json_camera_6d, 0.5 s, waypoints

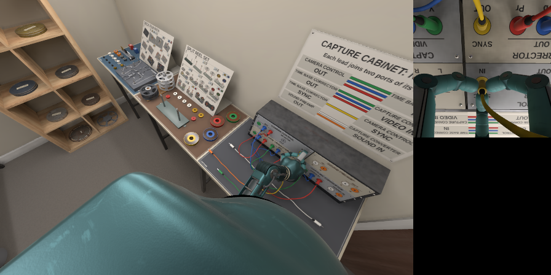R 433 79 681, 72 -46 51, -53 -85 -3, 12, tips 0 -15 134, 13 7 135, -11 7 134. Base. Camera 1614, 0 -55 -84
{"arm": {"position": [0.433, 0.079, 0.681], "rotation": [-0.450, 0.248, 0.858, -0.525, -0.850, -0.030], "gripper": 0.012, "thumb": [0.000, -0.015, 0.134], "index": [0.013, 0.007, 0.135], "middle": [-0.011, 0.007, 0.134]}, "base": [0.000, 0.000, 0.000]}

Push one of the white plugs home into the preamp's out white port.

{"arm": {"position": [0.398, 0.103, 0.658], "rotation": [-0.523, 0.302, 0.797, -0.498, -0.867, 0.002], "gripper": 0.025, "thumb": [0.000, -0.021, 0.136], "index": [0.018, 0.010, 0.136], "middle": [-0.018, 0.010, 0.136]}, "base": [0.000, 0.000, 0.000]}
